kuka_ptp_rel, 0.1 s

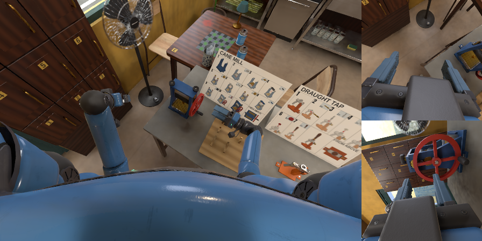R joints 23 3 68 92 -83 -19, 511 -155 947, 50 87 0, 0 0 -100, 48. L joints 15 -5 142 0 -102 0, 444 314 1103, 55 15 -82, 26 -97 0, 94. Torso joints 782. Base. Camera 91 5 1686, 43 3 -90, 7 -100 0

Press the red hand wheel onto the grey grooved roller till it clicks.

R: PTP_REL {A1 -0.01, A2 -0.06, A3 0.11, A4 0.00, A5 0.01, A6 0.02}
L: PTP_REL {A1 0.07, A2 -0.04, A3 0.04, A4 0.05, A5 0.01, A6 -0.04}
